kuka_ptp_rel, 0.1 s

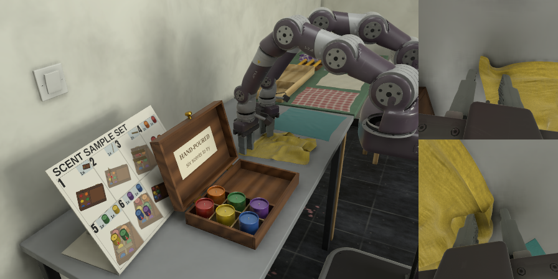R joints -16 56 14 77 2 33 -49, 515 -54 26, 0 2 -100, 90 -44 -1, 34. L joints -9 63 -3 88 2 31 -3, 525 111 27, 1 -2 -100, -19 -98 2, 34. Torso joints 722. Base. Camera 10 1146 650, 49 -75 -45, -85 -52 -6

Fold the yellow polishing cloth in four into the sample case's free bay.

R: PTP_REL {A1 -0.01, A2 -1.31, A3 0.05, A4 0.92, A5 -0.02, A6 0.32, A7 0.03}
L: PTP_REL {A1 0.03, A2 -1.27, A3 0.01, A4 0.90, A5 -0.02, A6 0.34, A7 0.00}
